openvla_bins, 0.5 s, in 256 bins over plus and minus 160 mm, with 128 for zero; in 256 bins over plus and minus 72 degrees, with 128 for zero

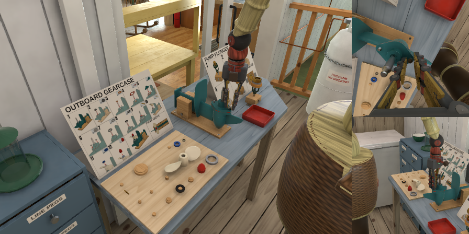R 231 -58 1073, 1 81 59, 95 18 -26, 18. Base. Camera 764, 0 -80 -60

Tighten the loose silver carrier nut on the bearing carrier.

128 130 130 128 124 126 34 128 128 128
